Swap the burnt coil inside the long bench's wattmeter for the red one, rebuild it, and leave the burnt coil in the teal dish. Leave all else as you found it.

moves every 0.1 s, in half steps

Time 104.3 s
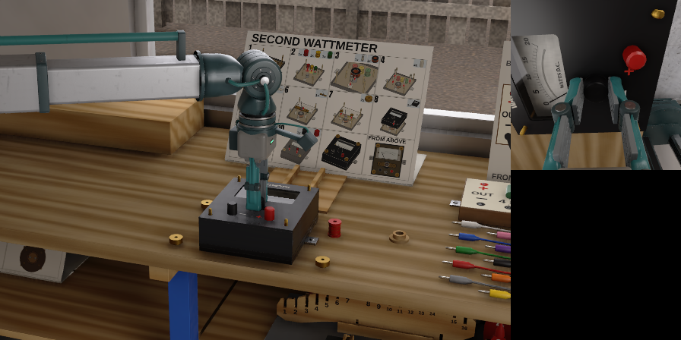C522 R505652598500600500470500405026e481594592

hold
hold
hold
R500484500
R500464500
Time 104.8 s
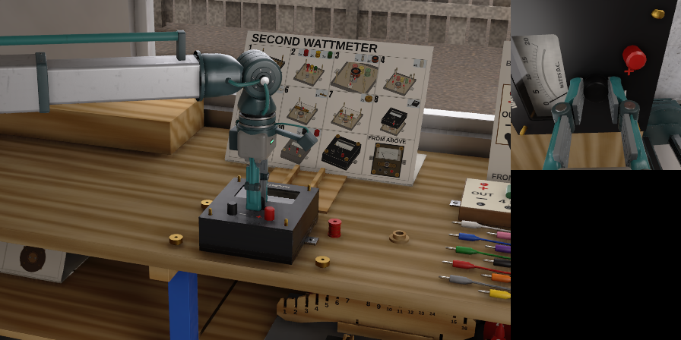C522 R505652598500600500470500405026e481594592

R500434500
R497410500
R486388505
R466382511
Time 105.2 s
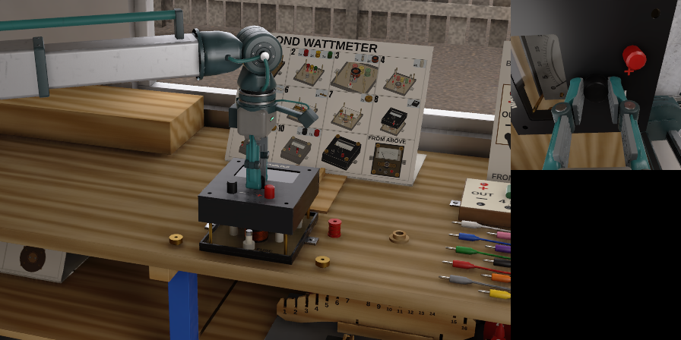C522 R505639598500600500470500405026e480583592

R423410527
R383450537
R355484545
R346496548
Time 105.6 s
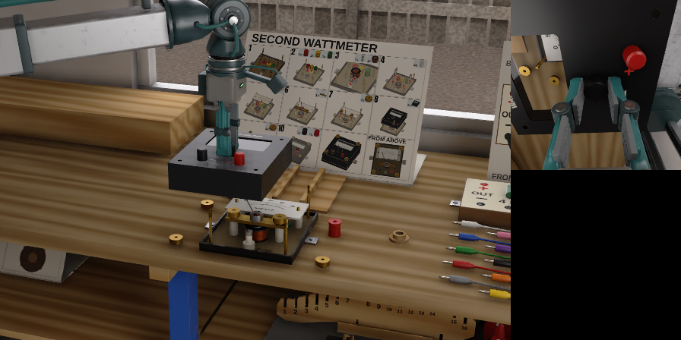C522 R489628604501600499470500405026e465573596

R342500549
R343506551
R345514549
R345522549
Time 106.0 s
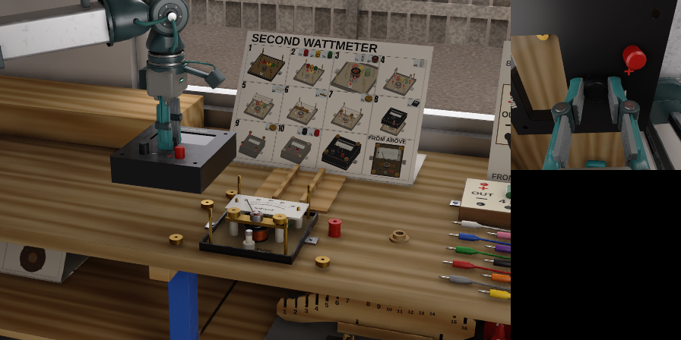C522 R462629612501600499470500405026e439574603

R349536548
R355550545
R371572541
R389592535
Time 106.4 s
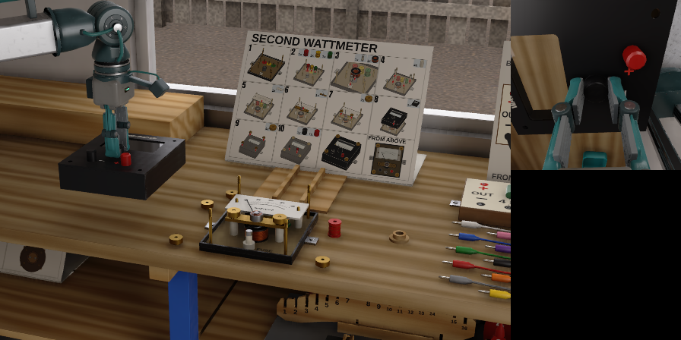C522 R441635619501600499470500405026e416581608

R420600524
R453594515
R479570507
R494548503501500501512
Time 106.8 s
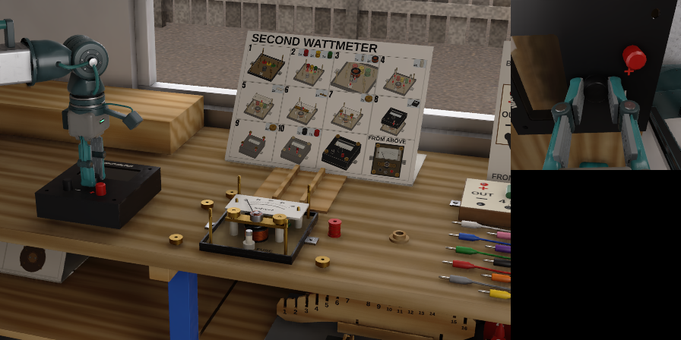C522 R428653623500600499470500405026e406595611

R499526499
R500510500
hold
hold
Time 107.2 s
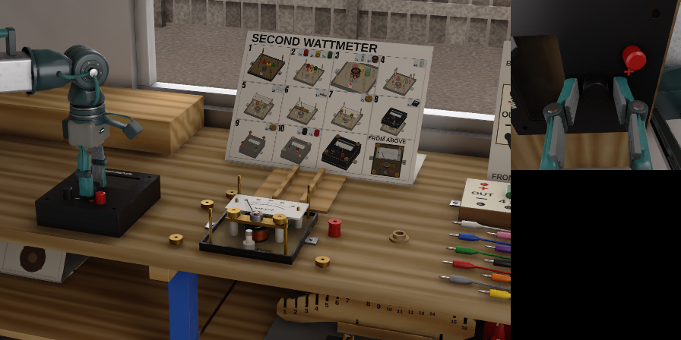C522 R427656623500600500470500405039e406598610

hold
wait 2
R509476497500532500500
R523454492500564500500
R557436481500592500500
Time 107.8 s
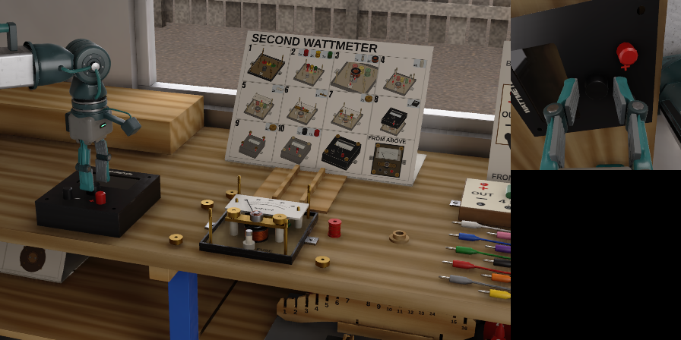C522 R429652622500600500451500413038e407595610

R593436469500600500492
R625452460500602500500
R642468452500602500500
R651484449499600499500
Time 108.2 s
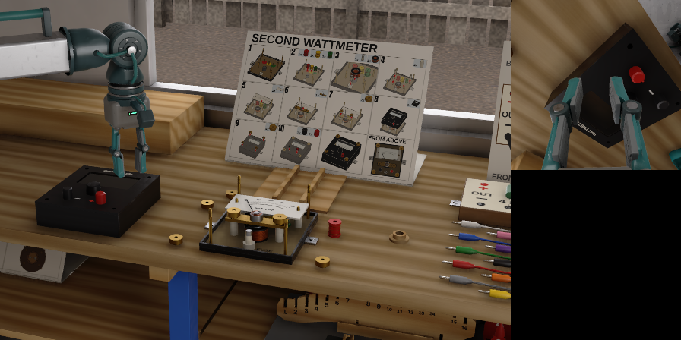C522 R449644616500600500411500455030e424588606

R654494449499600499500
R654498449499600499500
R654500449500602500500
R651506449500602500500
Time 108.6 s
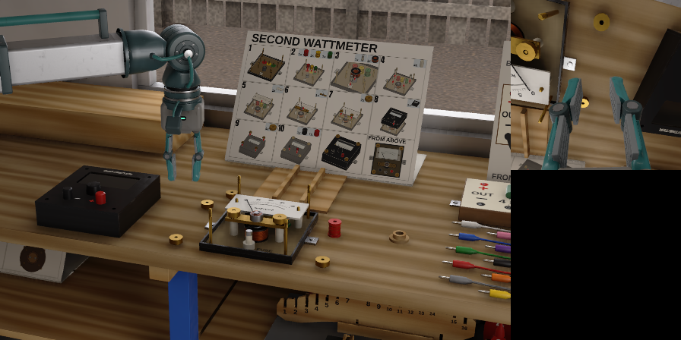C522 R475643607500600500401500511030e449587600

R645514452499602499500
R612540461499602499500
R577562473499602499500
R537568487499600499500
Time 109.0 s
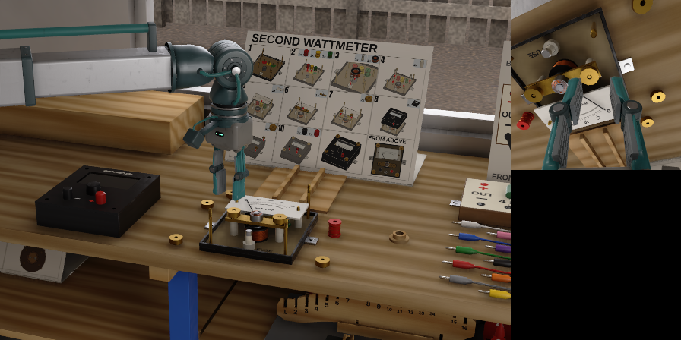C522 R493650601499600500424500565030e469591595

R516556496499596499500
R504538499499568499500
R500526500501538499500
R500514500
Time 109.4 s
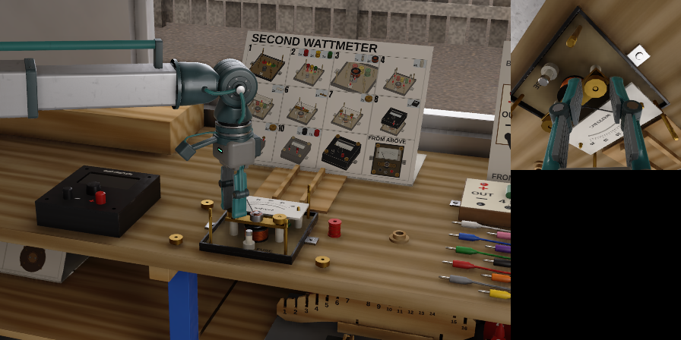C522 R494657601500600500452500588030e471598594

hold
R500502500500500500500
hold
hold
R500500500500500500483
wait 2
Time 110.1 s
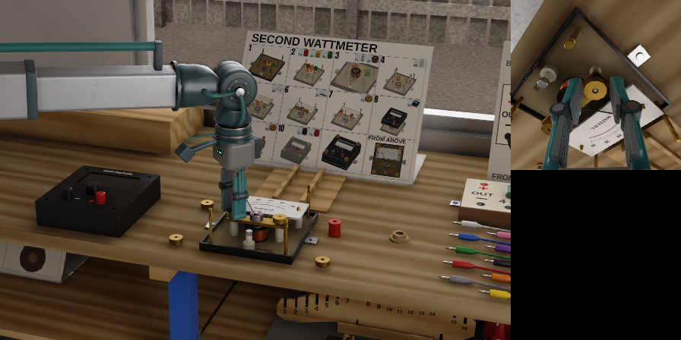C522 R494657601500600500453500588030e471599594

hold
hold
hold
hold
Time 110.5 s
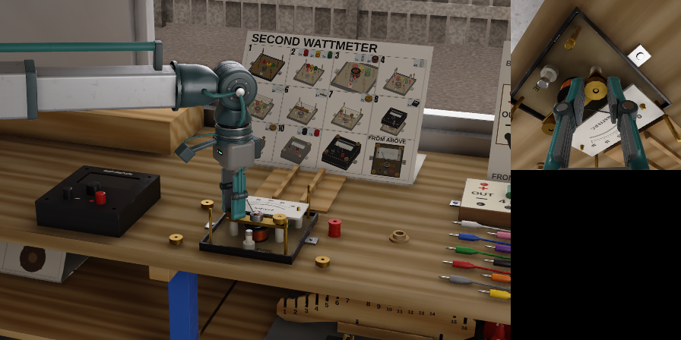C522 R495657601500600500453500588024e471599594

hold
R500500500500472500500
R500500500500426500500
R500500500500380500500
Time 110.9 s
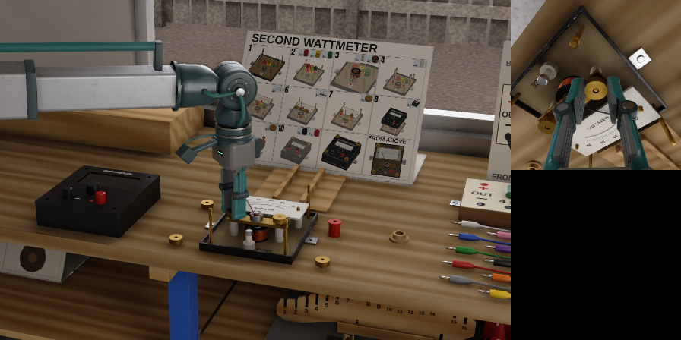C522 R495657601500600500441500581024e471599594

R500500500500354500500
R499500501500346500500
R499500501500344500500
R499500501500344500500
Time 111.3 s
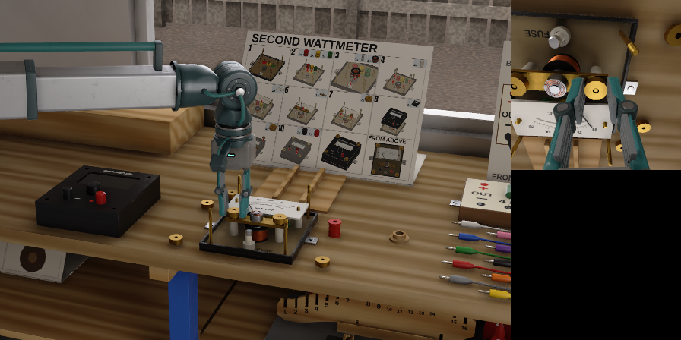C522 R495657601500600500400500510024e471599594

R499500501500344500500
R499500501500344500500
R499500501500342500500
R499500501500342500500
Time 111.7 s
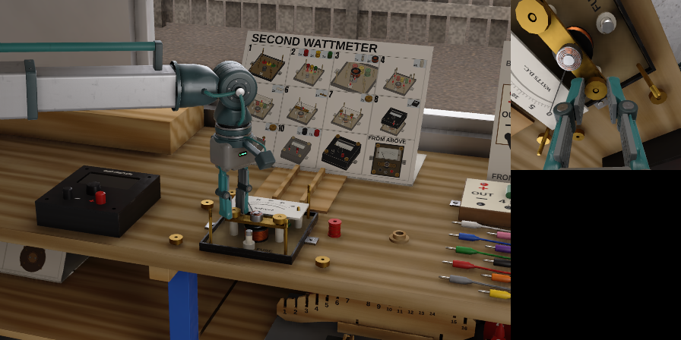C522 R495657601500600500430500428024e471599594

R499500501500342500500
R499500501500344500500
R499500501500344500500
R499500501500344500500
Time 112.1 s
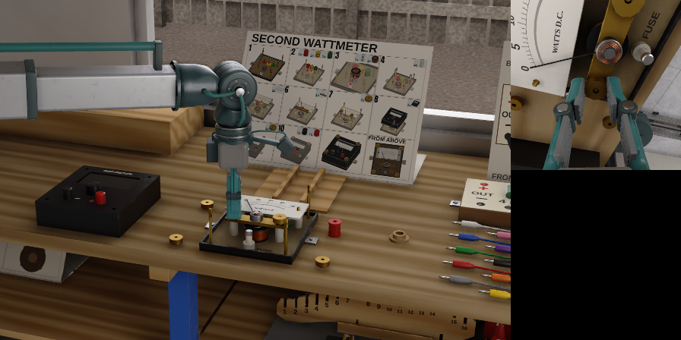C522 R495657601500600500513500401024e471599594

R499500501499344501500
R499500501499344501500
R499500501500344500500
R499500501500342500500
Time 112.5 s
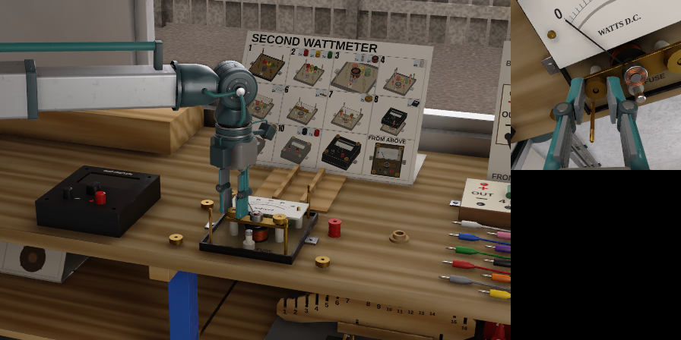C522 R495657601500600500585500448024e471599594

R500500500500342500500
R500500500500344500500
R500500500500344500500
R500500500500344500500
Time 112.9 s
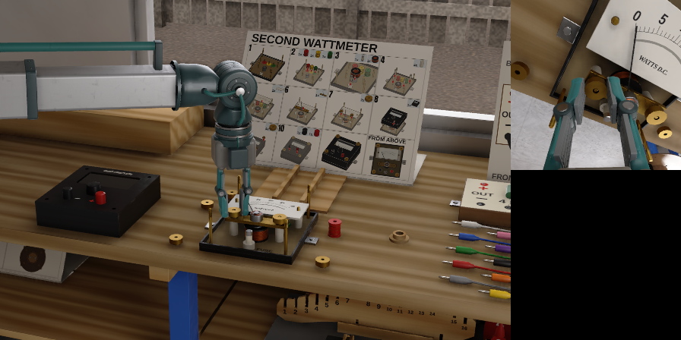C522 R495657601500600500594500534024e471599594

R500500500500344500500
R500500500500344500500
R500500500500344500500
R500500500500368500510
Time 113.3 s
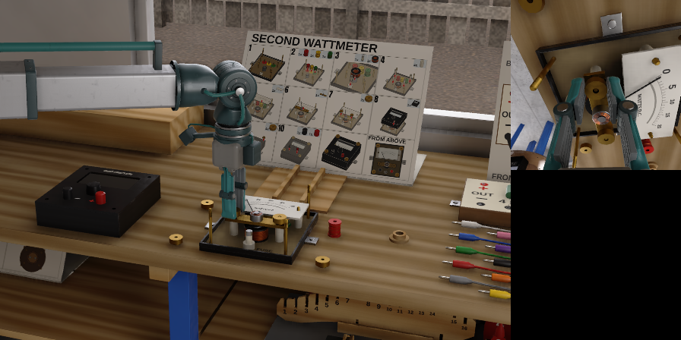C522 R495657601500600500532500595024e470599594

R500500500500412500506
R500502500500482500500
R500502500500556500500
R500500500500614500500
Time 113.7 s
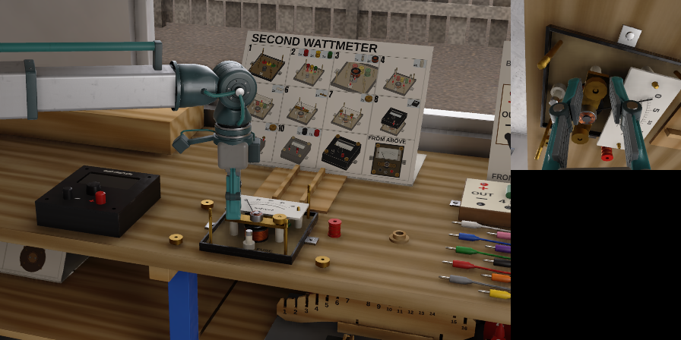C522 R494657601500600500501500600030e470599594

R500500500500644500500
R500500500500654500500
R500500500500656500500
R500500500500656500500
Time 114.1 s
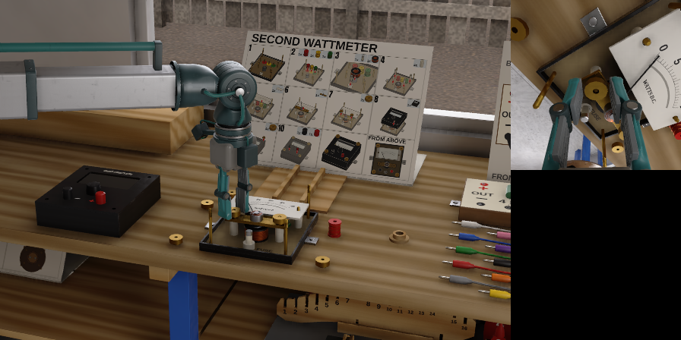C522 R494657601500600500579500561030e470599594

R500500500500656500500
R500500500500656500500
R500500500500656500500
R500500500500656500500
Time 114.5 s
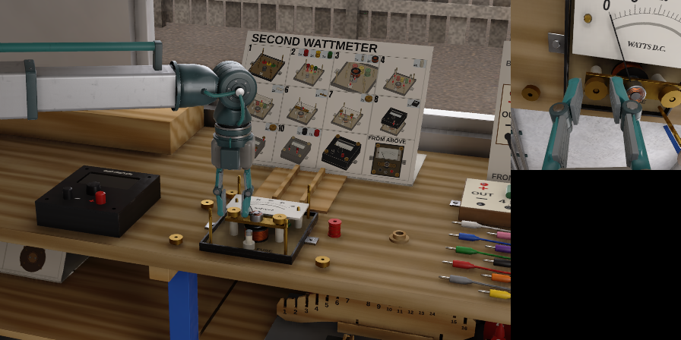C522 R494657601500600500599500488030e470599594

R500500500500656500500
R500500500500656500500
R500500500500656500500
R500500500500656500500
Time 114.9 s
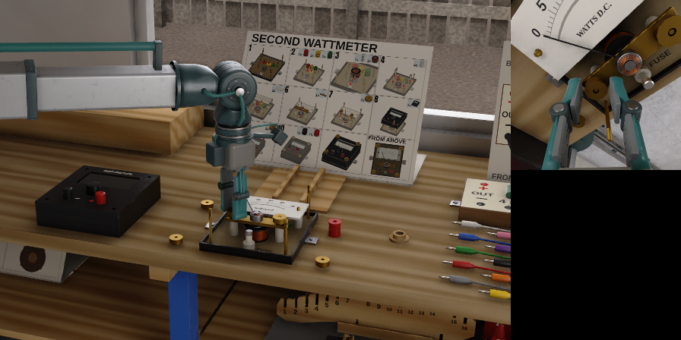C522 R494657601500600500543500410030e470599594

R500500500500658500500
R500500500500658500500
R500500500500656500500
R500500500500656500500
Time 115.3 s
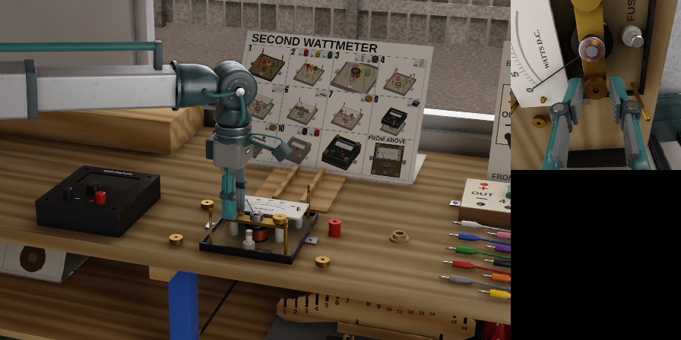C522 R494657601500600500455500410030e471599594

R500500500500656500500
R500500500500656500500
R500500500500656500500
R500500500500656500500
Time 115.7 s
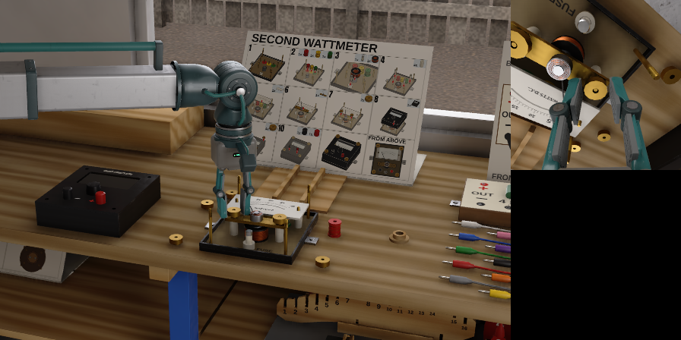C522 R494657601500600500402500479030e471599594

R500500500499656499500
R500500500499656499500
R500500500499656499500
R500500500500630500483
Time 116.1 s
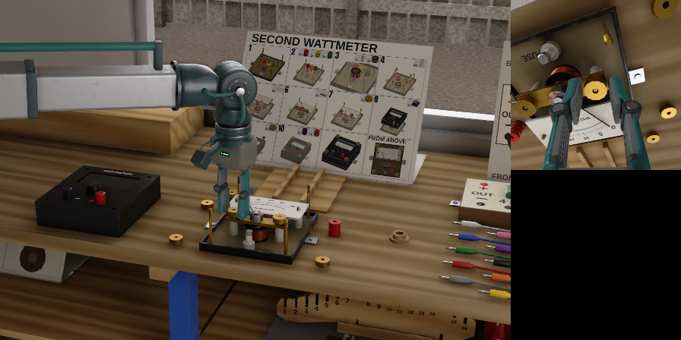C522 R494657601500600499422500563030e471599594

R500500500500582500500
R500500500500538500500
hold
hold
